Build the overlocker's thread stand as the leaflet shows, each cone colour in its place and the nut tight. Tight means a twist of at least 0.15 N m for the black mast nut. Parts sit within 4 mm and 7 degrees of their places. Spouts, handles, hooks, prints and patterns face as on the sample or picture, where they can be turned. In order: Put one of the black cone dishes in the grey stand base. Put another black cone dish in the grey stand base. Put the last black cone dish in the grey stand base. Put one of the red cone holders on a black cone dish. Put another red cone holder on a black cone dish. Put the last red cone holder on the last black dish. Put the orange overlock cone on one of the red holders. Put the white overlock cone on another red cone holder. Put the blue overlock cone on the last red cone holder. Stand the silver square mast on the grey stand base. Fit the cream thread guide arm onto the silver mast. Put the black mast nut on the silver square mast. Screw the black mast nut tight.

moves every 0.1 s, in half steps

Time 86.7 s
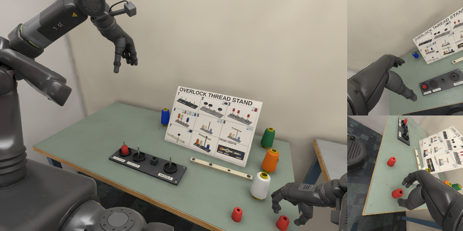C528 R590635339500600500435500576039t515519624i524574625m506573626r490540566l479539560e554586270 L460538414500600500467500405096t515512623i521394624m504394625r487393622l472396602e382529387

R496536499t500505500i500495500m500494500
R498532499t500505500i500495500m500494500
R498522499t500504500i500495500m500494500
R498510499t500504500i500495500m500494500
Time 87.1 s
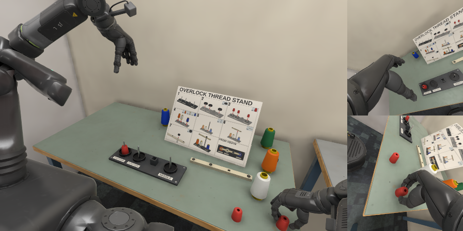C528 R590641339500600500435500576026t515525625i524567625m506565626r490540566l479539560e554587270 L460538414500600500467500405096t515512623i521394624m504394625r487393622l472396602e382529387

Rt500505500i500495500m500494500
Rt500502500i500495500m500494499
Rt500505499i499498500m500497499
Rt501514496i499496498m500495497r500500498l500501498
Rt502522493i498492497m500492496r500500497l501500497
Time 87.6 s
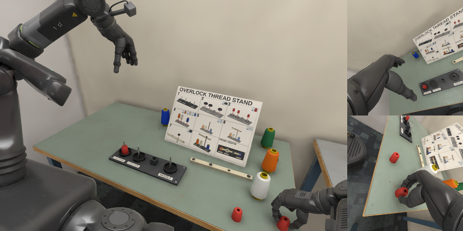C528 R590641339500600500435500576022t515526625i524565626m506562626r490540565l479539559e554587270 L460538414500600500467500405096t515512623i521394624m504394625r487393622l472396602e382529387

Rt502522493i499490497m500490495r500500497l501500497
R496488499t502521493i498489496m500489495r500500497l501500497
R496470499r500500497
R493446502501498498500i498489497r500500497l500500498
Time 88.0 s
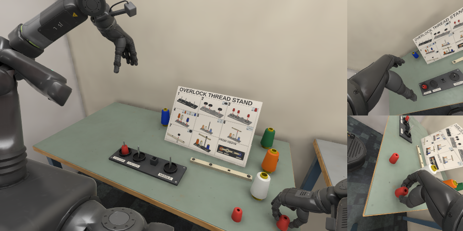C528 R589639339500600500435500576021t516528624i523565625m507562625r490540561l479539555e554587270 L460538414500600500467500405096t515512623i521394624m504394625r487393622l472396602e382529387

R482426509501496498500r500500497l500500498
R458424524500494500500
R431440543500492500500r500501498l500501498
R412458557500492500500
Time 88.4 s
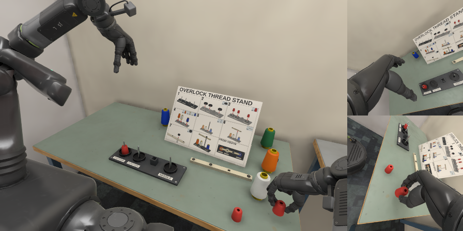C528 R582626344500600500432500573021t516528624i524565625m507562625r490540558l479540553e554586269 L460538414500600500467500405096t515512623i521394624m504394625r487393622l472396602e382529387

R404468563500492500500
R404476563499492502500t501521494r499501499l500501499
R404480561499492502500
R402482562500494500500
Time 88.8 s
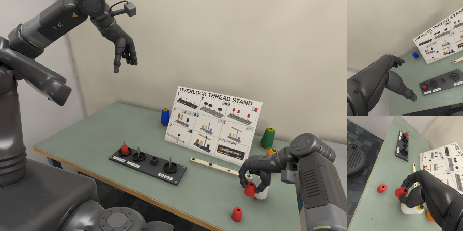C528 R563621357500600500428500569021t515528624i524564625m507562625r490541557l478541552e555587273 L460538414500600500467500405096t515512623i521394624m504394625r487393622l472396602e382529387

R402484562502494501500r500501499l500501499
R402484562502492501500
R402486562502492501500e510510560
R404488563500492500500e508508566
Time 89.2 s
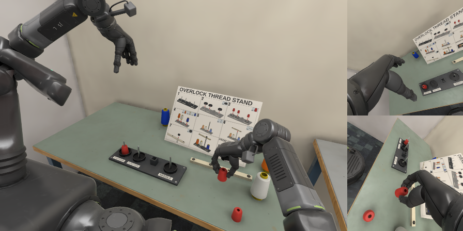C528 R543618370500600500424500565021t515528624i524564625m507562625r490542556l478542551e557589283 L460538414500600500467500405096t515512623i521394624m504394625r487393622l472396602e382529387

R404488561500492500500e506506571
R402488562500492500500
R402488562500494500500
R402490562502494501500
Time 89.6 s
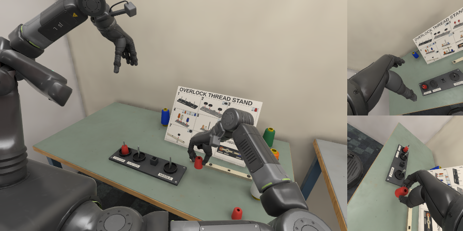C528 R523616383501600499421501561021t515528624i524564625m507562625r490542556l478542551e557591299 L460538414500600500467500405096t515512623i521394624m504394625r487393622l472396602e382529386

R402492562502492501500
R410494557502492501500
R423498548500494500500e483498572
R441500538500496500500
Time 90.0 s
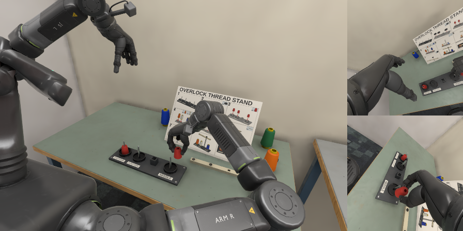C528 R505616395500600499418501557021t515528624i524564625m507562625r490542556l478542551e554592317 L460538414500600500467500405096t515512623i521394624m504394625r487393622l472396602e382529386

R460502525
R475504513502498501500
R488504504
R494502500
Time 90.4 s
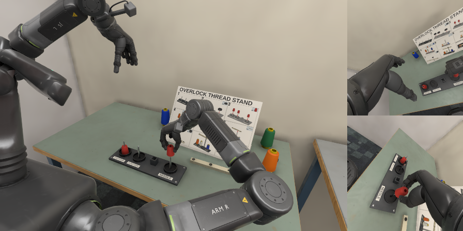C528 R499617399500600500417500556021t515528624i524564625m507562625r490542556l478542551e552592322 L460538414500600500467500405096t515512623i521394624m504394625r487393622l472396602e382529386

R496500499
hold
hold
R497508501
R499520502
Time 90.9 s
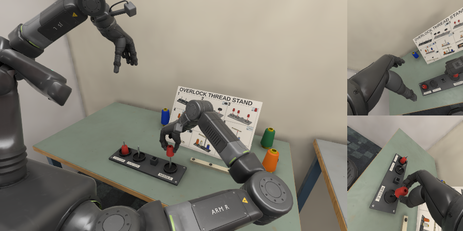C528 R499618399500600500417500556021t515528624i524564625m507562625r490542556l478542551e552593322 L460538414500600500467500405096t515512623i521394624m504394625r487393622l472396602e382529386

R499530502
R500536500
R498548499
R497556497
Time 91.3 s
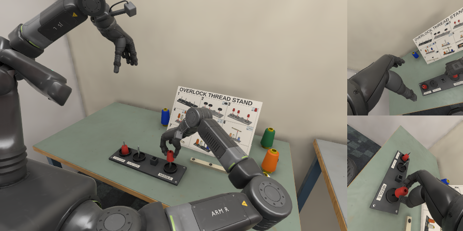C528 R499626400500600500417500556021t515528624i524564625m507562625r490542556l478542551e552596321 L460538414500600500467500405096t515512623i521394624m504394625r487393622l472396602e382529386

R499552497
R498544499t501516495i499492498m499492497r500501500
R498532499t500506499i500497499m500497499r500501500
R498522499t500499500i500501500m500501500r500499500
